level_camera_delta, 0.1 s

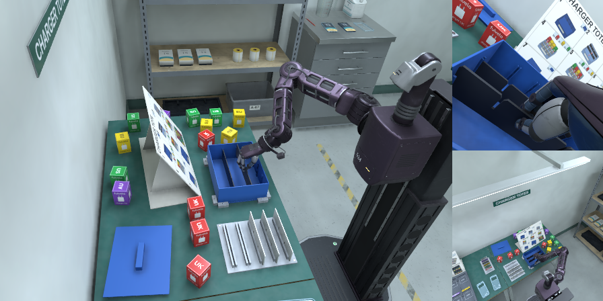R 126 925 986, -16 99 -1, -98 -16 -14, 0, tips 14 33 104, 21 42 105, 7 43 104, -8 36 47, -18 35 42. Base. Camera 998, 4 65 76, 100 -6 0

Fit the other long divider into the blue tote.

R500514500500500500500t507527485i494483491m496488492r500500500l500500500 B500500500
